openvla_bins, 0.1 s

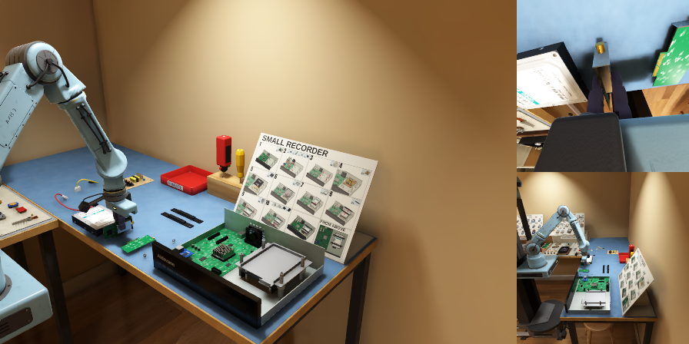R -424 158 1265, -1 93 37, 77 24 -59, 11. Base. Camera 656, 2 -93 -37

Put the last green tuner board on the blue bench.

128 129 129 128 128 128 83 128 128 128
